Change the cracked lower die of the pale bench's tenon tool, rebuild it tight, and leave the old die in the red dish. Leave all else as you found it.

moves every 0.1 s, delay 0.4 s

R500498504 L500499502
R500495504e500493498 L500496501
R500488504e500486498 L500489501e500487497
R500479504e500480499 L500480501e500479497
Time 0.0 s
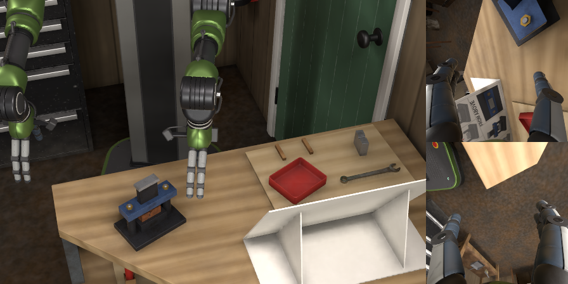C542 R390788554500600500492500400126t500425646i512574647m488574647e392702618 L493786529496588452507548588126t500575645i512426647m488426647e500724627

R500472504e500477500 L500473502e500474497
R500469505e500472499 L500470502e500472497
R500472505e500469498 L500473502e500470497
R500479504e500469495 L500480502e500474496
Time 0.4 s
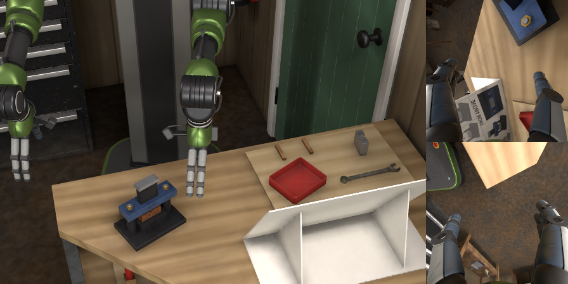C542 R390785553500600500492500400126t500425646i512574647m488574647e392699618 L493784529496588452507548588126t500575645i512426647m488426647e500721627

hold
hold
hold
hold
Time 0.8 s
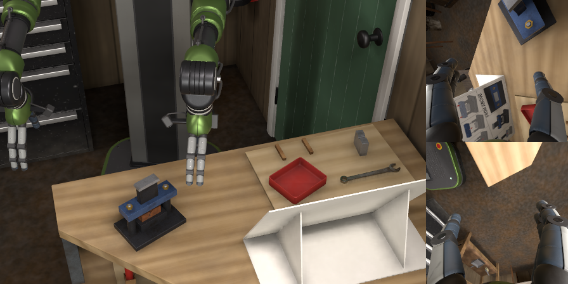C542 R390777554500600500492500400126t500425646i512574647m488574647e392691618 L493775529496588452507548588126t500575645i512426647m488426647e500713627

hold
hold
hold
B504497500
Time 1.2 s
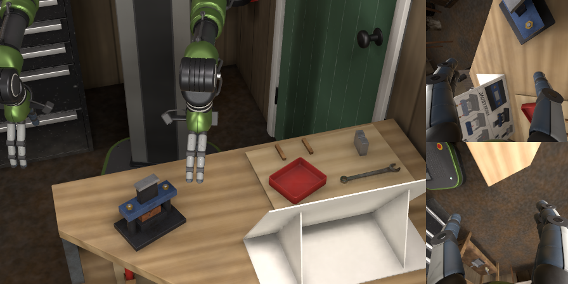C542 R390776554500600500492500400126t500425646i512574647m488574647e392689618 L493774529496588452507548588126t500575645i512426647m488426647e500711627

B512493500
B522487500
B530482499
B537478499
B541476499
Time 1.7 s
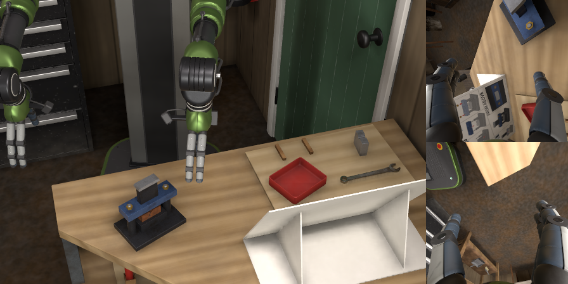C542 R389775553500600500493500400126t500425646i512574647m488574647e390689615 L492773528496588452507548587126t500575645i512426647m488426647e499711625

B544474499
B543474499
B541476500
B536479500
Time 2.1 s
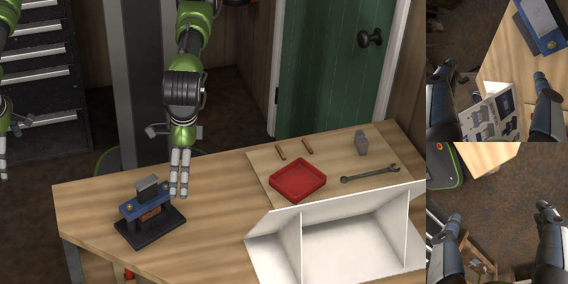C542 R378776537500600500492500400126t500425646i512574647m488574647e380688601 L481774512496588453507548588126t500575645i512426647m488426647e488711610

B530482499
B523487499
R502496506 B514492500
hold
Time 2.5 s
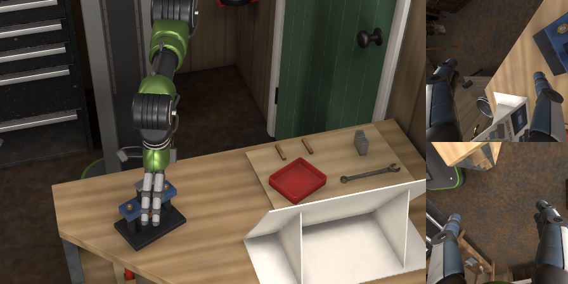C542 R365776520500600500492500400126t500425646i512574647m488574647e368690584 L468774495496588452507548588126t500575645i512426647m488426647e476712594

hold
hold
hold
hold
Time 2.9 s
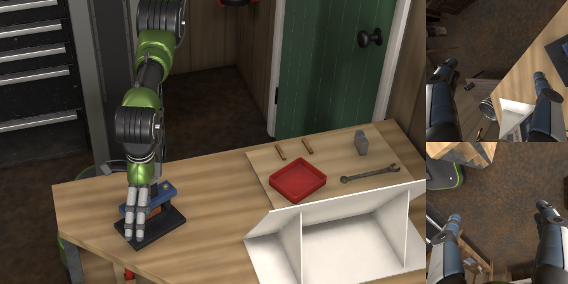C542 R360777513500600501492501400126t500425646i512574647m488574647e363689578 L463774489496588453507547588126t500575645i512426647m488426647e472712588

hold
hold
hold
hold
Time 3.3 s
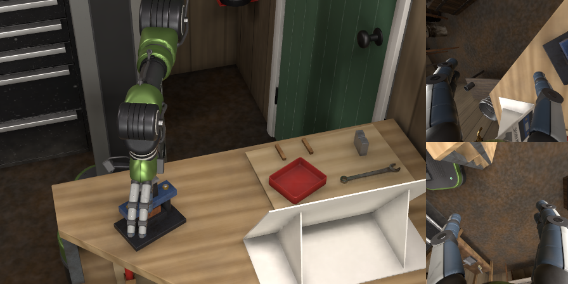C542 R362776515500600500492500400126t500425646i512574647m488574647e363688578 L465774490496588452507548587126t500575645i512426647m488426647e472711588

hold
L501499502
hold
hold
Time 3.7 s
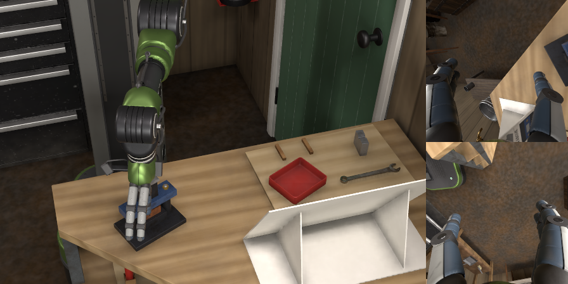C542 R361776514500600500492500400126t500425646i512574647m488574647e363688578 L464774489496588452507548588126t500575645i512426647m488426647e472711587

hold
hold
hold
hold
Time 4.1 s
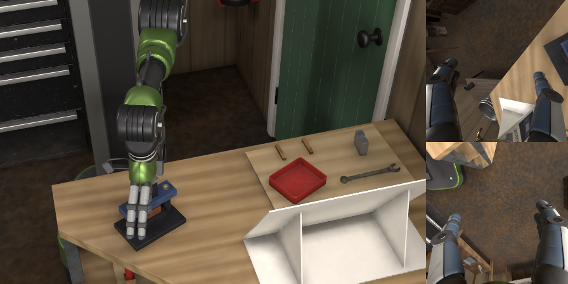C542 R361776514500600500492500400126t500425646i512574647m488574647e363688578 L464774489496588452507548588126t500575645i512426647m488426647e472711587

hold
L500499502
hold
hold
hold
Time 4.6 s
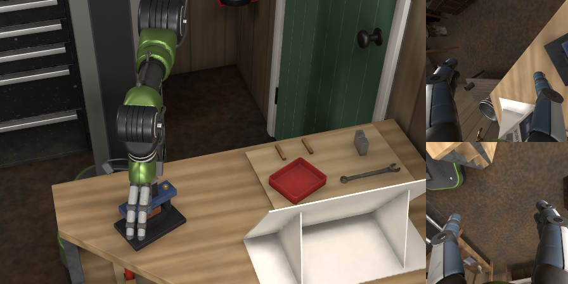C542 R361776514500600500492500400126t500425646i512574647m488574647e363688578 L464774489496588452507548588126t500575645i512426647m488426647e472711587

L497498501498505500500t500494500i500506500m500506500
L493498501497512500500t500488500i500512500m500512500
L487497501494521499500t500488500i500512500m500512500
L484496501493528499500t500489500i500511500m500511500
L481494503492533498500t500489500i500511500m500511500
L480493505491537497500t500489500i500511500m500511500
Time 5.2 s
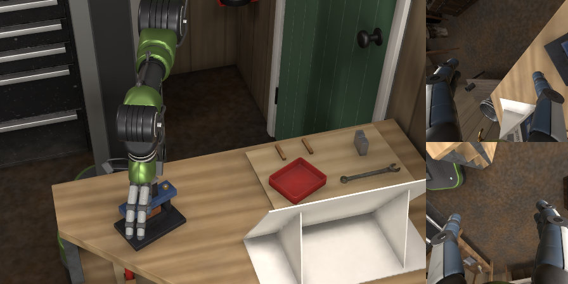C542 R361776514500600500492500400126t500425646i512574647m488574647e363688578 L463774489494587451512549586119t500569646i512433647m488433647e472712588

L480493509491538495500t500489500i500511500m500511500
L482492510492539494500t500489498i500511497m500511497
L484493513493539493500t500489493i500511492m500511492
L486494515493538492500t500488487i500513486m500513486
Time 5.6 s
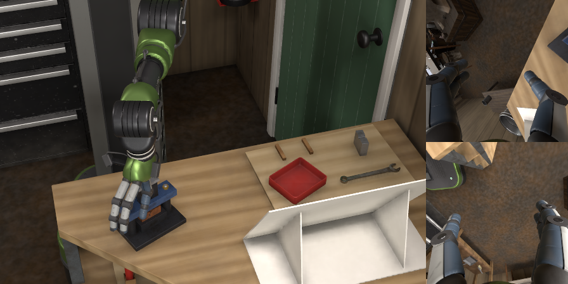C542 R361776514500600500492500400126t500425646i512574647m488574647e363688578 L457772490477583449542555572090t500554646i512447647m488447647e471715592

L489496518494538490500t500488486i500512487m500512487
L492496521495538489500t500489491i500511492m500511492
L496498523496538487500t500499500i500500499m500500499
L499499525497537487500t500492495i500506497m500506497
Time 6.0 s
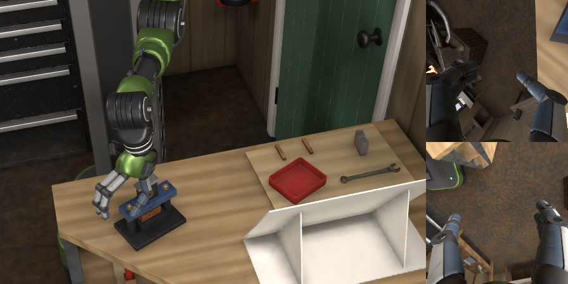C542 R361776514500600500492500400126t500425646i512574647m488574647e363688578 L451770493461581456572556540059t500539639i512463639m488463639e470719597

L502502527498537485500t500499498i500503499m500503499
L506504529499536484500
L510506532500536483500t500496499i500502500m500502500
L513508534501536482500t500489496i500506498m500506498
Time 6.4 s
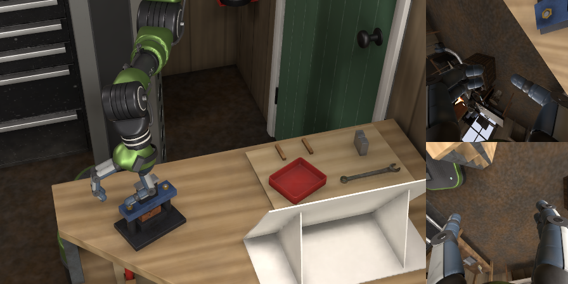C542 R361776514500600500492500400126t500425646i512574647m488574647e363688578 L448769501456585471589546501042t500530631i512471631m488471631e470722602

L517510536502535481500t500499500i500501500m500501500
L520511537503534480500t500503502i500498501m500498501
L522511536504532480500
L522510534504528481500
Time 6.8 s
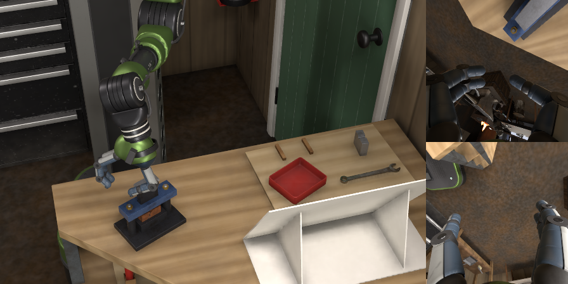C542 R361776514500600500492500400126t500425646i512574647m488574647e363688578 L451772511465593488588528462031t500524628i512476630m488476630e470726610

L519508527504522485500
L514505520503516489500
L509502511502509494500
hold
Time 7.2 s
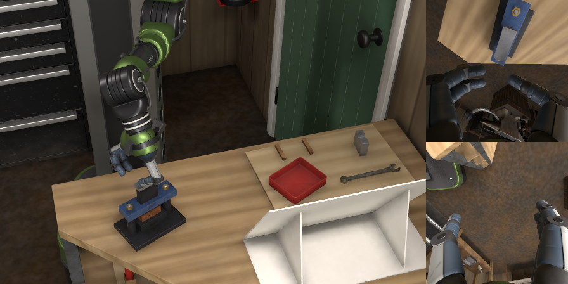C542 R361776514500600500492500400126t500425646i512574647m488574647e363688578 L459776523485599501572512432035t500527629i512474631m488474631e471730619

hold
hold
hold
hold
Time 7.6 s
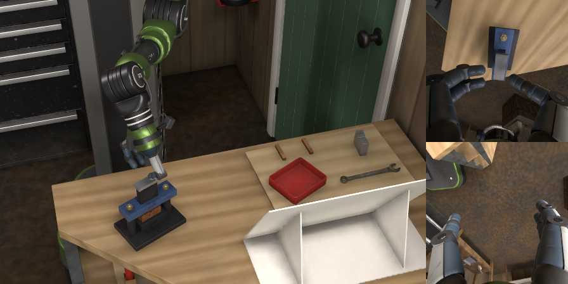C542 R361776514500600500492500400126t500425646i512574647m488574647e363688577 L463777528495600505563507422035t500527630i512474631m488474631e471732623

L500499502
L500499503
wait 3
L500508498
L500518496
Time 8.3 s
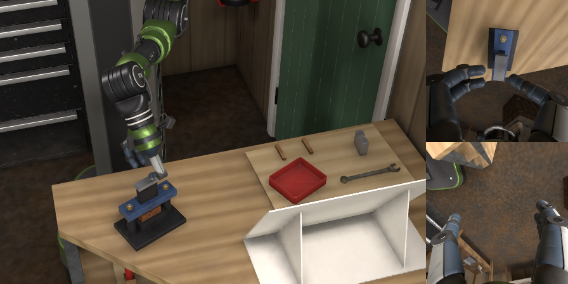C542 R361776514500600500492500400126t500425646i512574647m488574647e363688578 L463777528495600506563507422035t500527630i512474631m488474631e471732624

L500527496
L500531498t500496500i500504500m500504500
L500529500t500495500i500505500m500505500
L500525501t500495500i500505500m500505500
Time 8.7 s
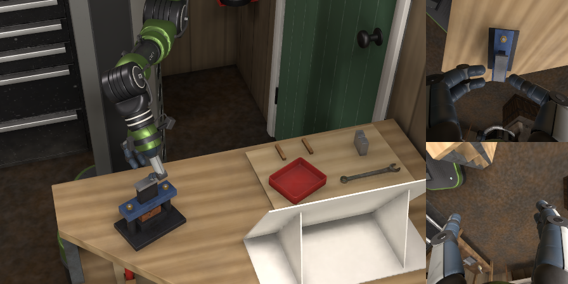C542 R361776514500600500492500400126t500425646i512574647m488574647e363688578 L463780528495600506563507422035t500527630i512474631m488474631e471732623

L500516502t500495500i500505500m500505500
Lt500495500i500505500m500505500
Lt500495500i500505500m500505500
Lt500495500i500505500m500505500
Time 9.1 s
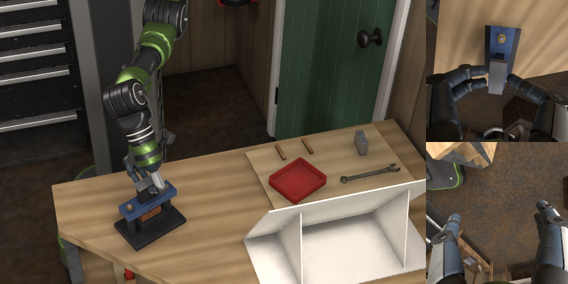C542 R361776514500600500492500400126t500425646i512574647m488574647e363688578 L463790527495600506563508423026t500522630i512478631m488478631e471732623

Lt500495500i500505500m500505500
Lt500500499i500505500m500505500
Lt500497498i500502499m500502499
L500498501t500489493i500507496m500507496
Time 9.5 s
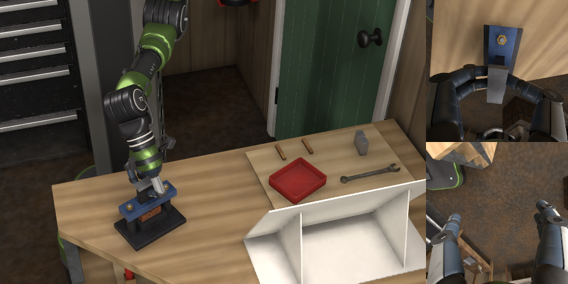C542 R361776514500600500492500400126t500425646i512574647m488574647e363688578 L463792527495600506563507423015t500516630i512484631m488484631e471732623

L500494501t500482488i500511493m500511493
L500488500t500482487i500513492m500513492
L500481500t500483488i500514492m500514492
L500477501
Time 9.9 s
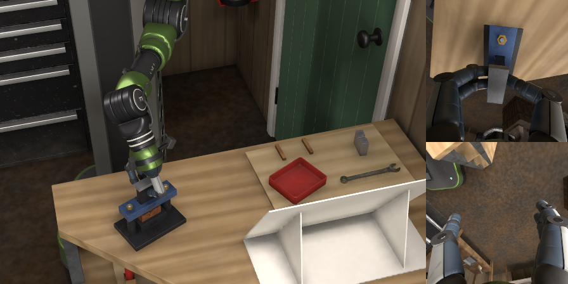C542 R361776514500600500492500400126t500425646i512574647m488574647e363688578 L463792527495600506563507423011t500515629i512487631m488486631e471732623

L500475501
L500475501t500484489
L500478501
L501482501
